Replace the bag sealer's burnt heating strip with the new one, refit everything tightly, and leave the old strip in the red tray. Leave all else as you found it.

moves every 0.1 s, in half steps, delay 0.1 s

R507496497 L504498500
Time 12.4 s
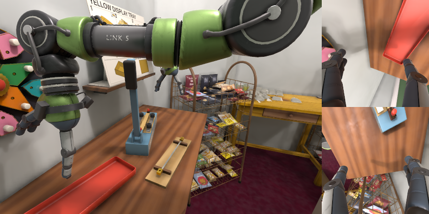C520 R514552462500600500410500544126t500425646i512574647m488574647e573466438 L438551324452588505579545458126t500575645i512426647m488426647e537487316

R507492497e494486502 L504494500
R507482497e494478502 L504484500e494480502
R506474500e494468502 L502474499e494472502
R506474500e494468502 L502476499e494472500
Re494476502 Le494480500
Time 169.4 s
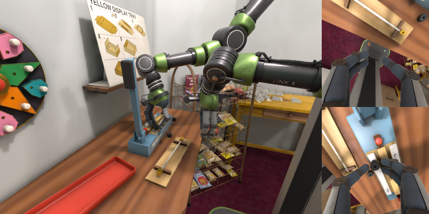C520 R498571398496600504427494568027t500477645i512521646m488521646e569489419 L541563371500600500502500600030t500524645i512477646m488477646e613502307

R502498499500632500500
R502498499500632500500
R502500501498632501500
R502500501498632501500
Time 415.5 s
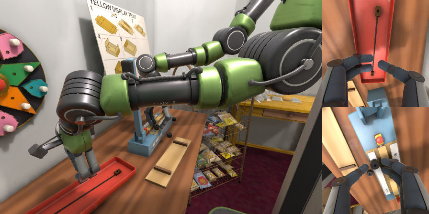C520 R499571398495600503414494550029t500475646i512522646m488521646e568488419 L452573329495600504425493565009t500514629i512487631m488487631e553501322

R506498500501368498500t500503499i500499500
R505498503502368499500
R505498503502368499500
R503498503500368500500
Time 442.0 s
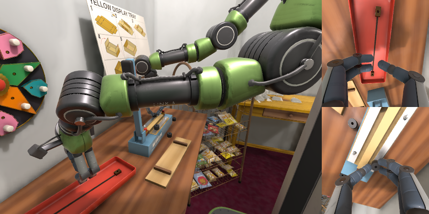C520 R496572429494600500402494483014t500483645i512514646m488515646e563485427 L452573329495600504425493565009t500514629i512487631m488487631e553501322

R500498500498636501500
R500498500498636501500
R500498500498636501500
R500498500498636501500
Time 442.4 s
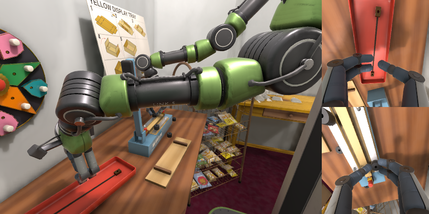C520 R495572429496600504419494559014t500483645i512514646m488515646e565486431 L452573329495600504425493565009t500514629i512487631m488487631e553501322

R500498500496638501500
R498498501499638502500
R499498502499638502500
R501498502499636502500
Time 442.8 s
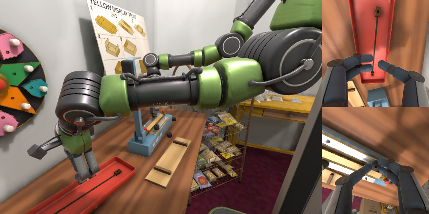C520 R495572428500600506486494599014t500483645i512514646m488515646e575493433 L452573329495600504425493565009t500514629i512487631m488487631e553501322

R501498502499636502500
R501498502499636502500
R501498504499638502500
R501498504499638504500
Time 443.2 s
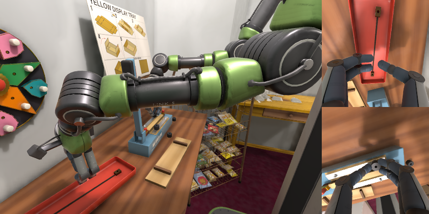C520 R495572429505600505561493579014t500483645i512514646m488515646e587500432 L452573329495600504425493565009t500514629i512487631m488487631e553501322

R501498504499616504500
R501498502499574504500
hold
R502498501
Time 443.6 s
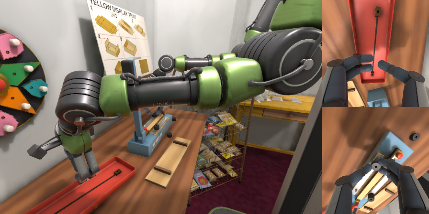C520 R495571429506600501595494530014t500484645i512514646m488515646e594502430 L452573329495600504425493565009t500514629i512487631m488487631e553501322

hold
hold
R502498501502492499500t500508497i500495498m500495498
R504498501502478499500t500503499i500498499m500498499
R504498501500450500500t500499500i500501500m500501500
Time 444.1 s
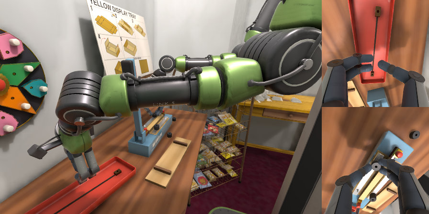C520 R495572429505600501596495528014t500484645i512515646m488515646e595503429 L452573329495600504425493565009t500514629i512487631m488487631e553501322

R504498501500422500500t500498500i500502500m500502500
R504498501498396501500t500497500i500503500m500503500
R502498499498382501500t500497500i500504500m500504500
R502498499498372501500
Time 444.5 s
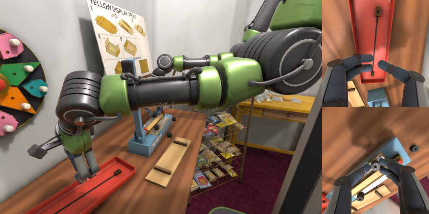C520 R495571429505600504578494563019t500481645i512516646m488517646e592501431 L452573329495600504425493565009t500514629i512487631m488487631e553501322

R502498499499370502500
R502498499498368501500i500502500m500502500
R502498499498368501500
R502496499498368499500t500499500
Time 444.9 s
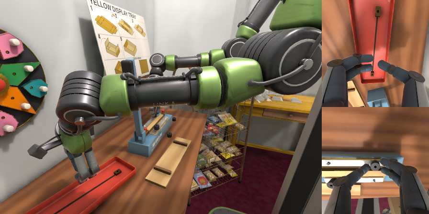C520 R495572429501600506513494599024t500479645i512520646m488520646e582497433 L452573329495600504425493565009t500514629i512487631m488487631e553501322

R504496499498370499500
R504496499499370498500
R506498500500370500500i500501500
R504498501500368500500
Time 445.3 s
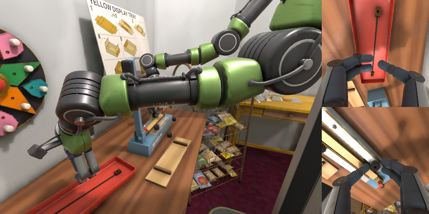C520 R495572429497600504440494580026t500478645i512521646m488521646e569490433 L452573329495600504425493565009t500514629i512487631m488487631e553501322

R504498501499368498500
R504498501499370498500
R504498501499370498500
R505498503500370500500
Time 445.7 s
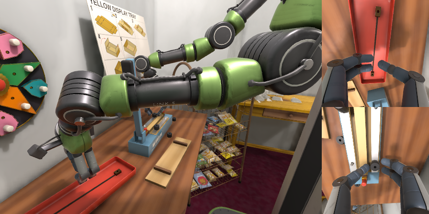C520 R495572429494600501401494515026t500478645i512521646m488521646e562484429 L452573329495600504425493565009t500514629i512487631m488487631e553501322

R505498503500368500500
R505498503502368499500
R505498503502368499500
R502496501502368499500
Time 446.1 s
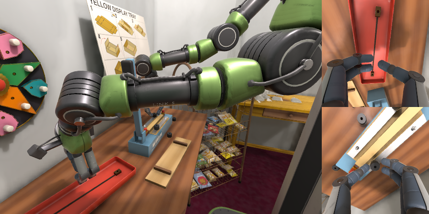C520 R495572429496600496419494442026t500478645i512521646m488521646e566487425 L452573329495600504425493565009t500514629i512487631m488487631e553501322

R503498503500370500500
R502498501501370502500
R502498501501370502500
R502498501501368502500
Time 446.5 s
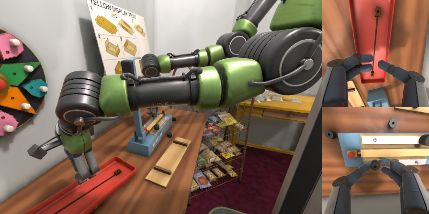C520 R495572429500600494483494402026t500478645i512521646m488521646e576494423 L452573329495600504425493565009t500514629i512487631m488487631e553501322

R502498501502368501500
R502498501501368502500
R501498502501370502500
R501498502501372502500
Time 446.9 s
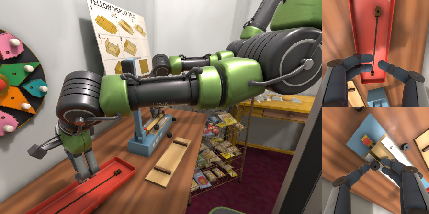C520 R495572429504600495557494418026t500478645i512521646m488521646e588500425 L452573329495600504425493565009t500514629i512487631m488487631e553501322

R501498502501378502500
R501498504501412504500
R499498502501452504500
hold
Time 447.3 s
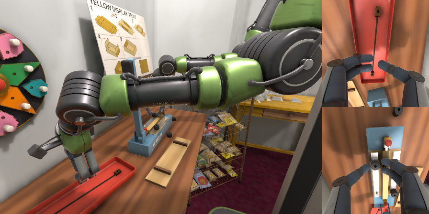C520 R495571429506600499596494474026t500478645i512521646m488521646e595503427 L452573329495600504425493565009t500514629i512487631m488487631e553501322

hold
hold
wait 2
R504498501t500503500i500497500m500497500
R504496501500504500500t500504500i500496500m500495500
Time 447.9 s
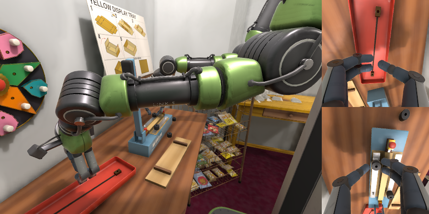C520 R495571429505600499598495482026t500478645i512521646m488521646e595503428 L452573329495600504425493565009t500514629i512487631m488487631e553501322

R504496501500524500500t500504500
R504498501500550500500t500504500i500496500m500495500
R502498501500584500500t500504500i500496500m500496500
R503498503500612500500t500499500i500496500
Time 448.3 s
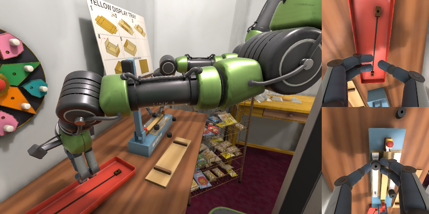C520 R495571429505600499595495470018t500481645i512518646m488516646e595503427 L452573329495600504425493565009t500514629i512487631m488487631e553501322

R503498503500628500500t500504498i500498499m500498499
R503498503500634500500t500514495i500492497m500491497
R503498503501636502500t500522490i500486494m500486494
R504498501502636501500t500523489i500485494m500484493
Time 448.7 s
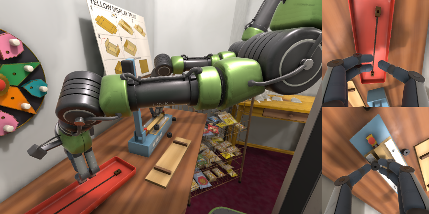C520 R495571429503600495554494416015t500482645i512514646m488514646e588500425 L452573329495600504425493565009t500514629i512487631m488487631e553501322

R504498501502636499500i500485494m500483493
R504498499502636499500t500521490
R504498499500636500500
R504498499500634500500
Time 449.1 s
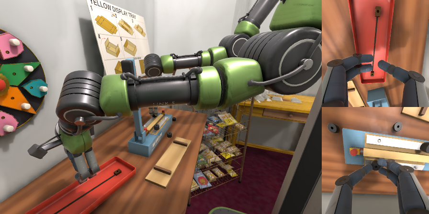C520 R495571429498600495477494403012t500484644i512513645m488514646e576494423 L452573329495600504425493565009t500514629i512487631m488487631e553501322

R502498499499634498500
R502498499499636498500
R502498499498636499500
R501498498498636501500
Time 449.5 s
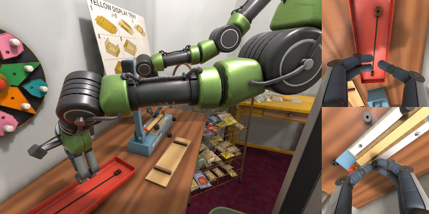C520 R496571429495600498415495448012t500484644i512514645m488514646e565487425 L452573329495600504425493565009t500514629i512487631m488487631e553501322

R501498498498636501500
R499498498498636501500
R500498500498636501500
R500498500496636501500
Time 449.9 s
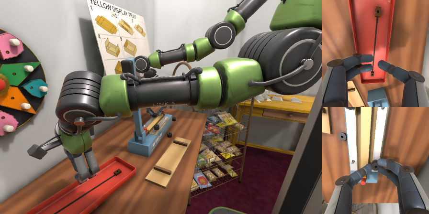C520 R496571429495600503403495525012t500484644i512513645m488514646e563485430 L452573329495600504425493565009t500514629i512487631m488487631e553501322

R500498500497638503500
R500498500497638503500
R500498500499638502500
R499498502497638503500
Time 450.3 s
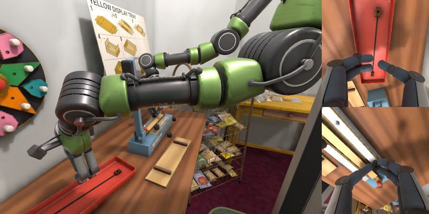C520 R495571428498600506450494587012t500484644i512513645m488514646e571491433 L452573329495600504425493565009t500514629i512487631m488487631e553501322

R501498502497638503500
R501498502499636502500
R501498502499636502500
R501500504499636504500
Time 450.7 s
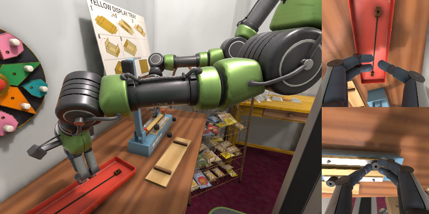C520 R495571429503600506528493596012t500484644i512513645m488513646e583498433 L452573329495600504425493565009t500514629i512487631m488487631e553501322

R501500504499638504500
R501498504499630504500
R501498502499592504500
R502498501500548506500
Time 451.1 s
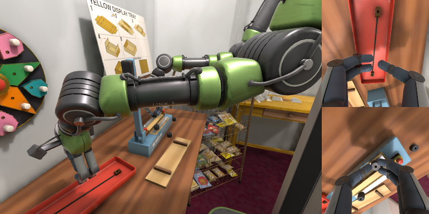C520 R495571429507600503588493547012t500484644i512513645m488513646e592502430 L452573329495600504425493565009t500514629i512487631m488487631e553501322

Rt500521491m500483492
hold
R502498501501502502500
hold
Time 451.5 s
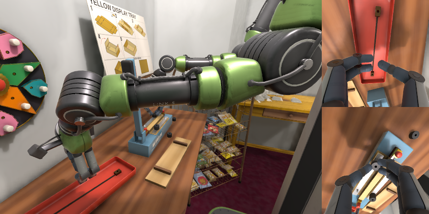C520 R495571429505600501596495528012t500484644i512513645m488513646e595503429 L452573329495600504425493565009t500514629i512487631m488487631e553501322

hold
hold
R502500501500490500500t500511496i500493497m500491496
R502500501500478500500t500499500i500499500m500499500
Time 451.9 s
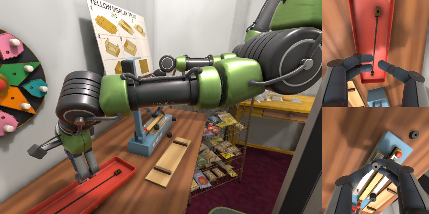C520 R495571429505600501596495527012t500484644i512513645m488513646e595503429 L452573329495600504425493565009t500514629i512487631m488487631e553501322

R502500499500450500500t500499500i500501500m500501500
R504498499500422500500t500498500i500502500m500503500
R502498499500396500500t500497500i500504500m500504500
R502498499498382501500
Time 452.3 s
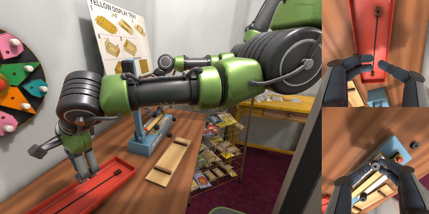C520 R495571429505600504583494556017t500481645i512515646m488515646e593502430 L452573329495600504425493565009t500514629i512487631m488487631e553501322

R502498499498372501500
R502498499498370501500
R502498499498368501500i500502500m500503500
R502498499498368501500i500503500
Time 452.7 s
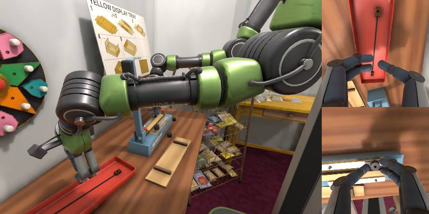C520 R495572429501600506523494597022t500479645i512518646m488518646e585499433 L452573329495600504425493565009t500514629i512487631m488487631e553501322

R502496499498368501500t500499500
R504496499498370499500
R504496501499370498500i500501501
R506496500499370498500
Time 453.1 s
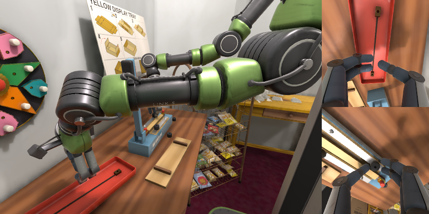C520 R495572429497600505448494585025t500478645i512521646m488521646e572492433 L452573329495600504425493565009t500514629i512487631m488487631e553501322

R504496501499368498500
R504498501499368498500
R504498501499368498500
R506498500500370500500
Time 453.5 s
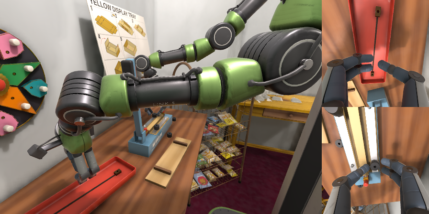C520 R495572429495600501403494524026t500478645i512521647m488521646e563485431 L452573329495600504425493565009t500514629i512487631m488487631e553501322

R504496501500370500500
R504498501500370500500
R503498503502368499500
R505498503502368499500
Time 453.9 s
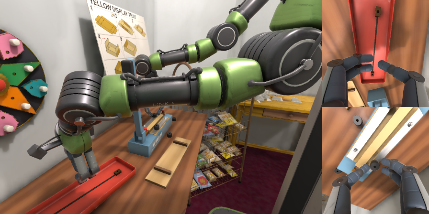C520 R495572429495600497414494450026t500478645i512521647m488521646e564486426 L452573329495600504425493565009t500514629i512487631m488487631e553501322

R503498503502368499500
R503498503502370499500
R502498501502370499500
R502498501501368502500
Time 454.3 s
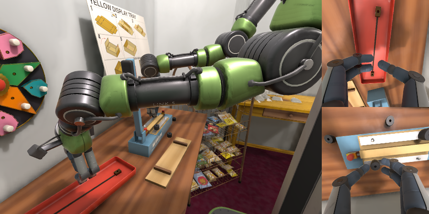C520 R495572429499600494474494404026t500478645i512521647m488521646e573492423 L452573329495600504425493565009t500514629i512487631m488487631e553501322

R502498501501368502500
R502498501501368502500
R502498501501370502500
R502498501501370502500
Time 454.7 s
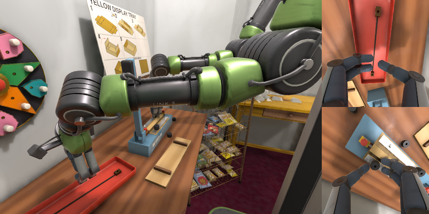C520 R495571429503600495549494413026t500478645i512521647m488521646e586499424 L452573329495600504425493565009t500514629i512487631m488487631e553501322

R501498502501372502500
R501498502501378502500
R499498504501412504500
R499498502501452504500
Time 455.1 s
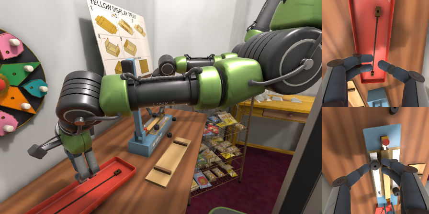C520 R495571429506600498595494469026t500478645i512521647m488521646e594502427 L452573329495600504425493565009t500514629i512487631m488487631e553501322

hold
hold
hold
hold
R504498501t500504501i500495500m500496501
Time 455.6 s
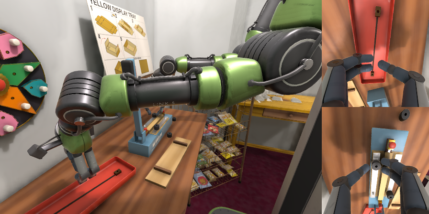C520 R495571429505600499598495482026t500478645i512521647m488521646e595503428 L452573329495600504425493565009t500514629i512487631m488487631e553501322

hold
Rt500504500i500495500m500495500
R502498501t500505500i500495500m500494500
Rt500506498i500496499m500495498
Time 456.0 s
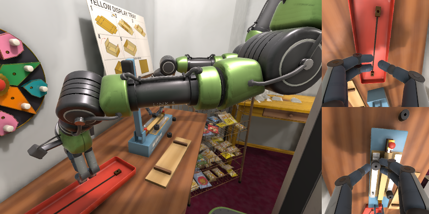C520 R495571429505600499598495481018t500481646i512516647m488517647e595503428 L452573329495600504425493565009t500514629i512487631m488487631e553501322

Rt500514494i500490496m500490496
Rt500521490i500484493m500484493
Rt500521489i500484493m500484493
R504498501500510500500t500521490i500483493m500483493
R505498503500534500500
